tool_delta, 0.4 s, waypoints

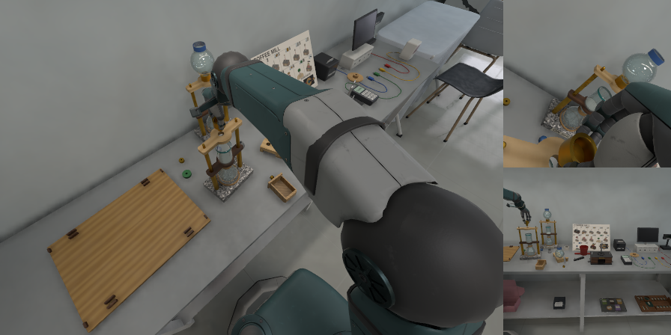R -99 431 445, 0 100 0, -45 0 89, 30, tips 16 23 124, 21 67 125, 4 67 125. Base. Head 50 57. Camera 788, 0 84 54, 100 0 0

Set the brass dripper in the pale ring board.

R500501510500500501486t502529491i499481494m501491497 B500500500
